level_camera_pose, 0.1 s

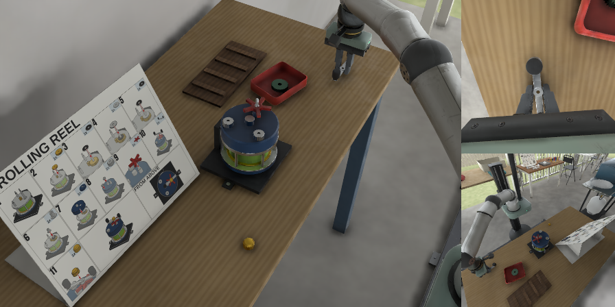R 314 1030 1272, 0 100 0, -86 0 51, 17. Camera 1056, 0 74 68, 100 -1 0
R578757568500600500414500551017

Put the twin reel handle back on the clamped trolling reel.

R575748564500600500414500551000
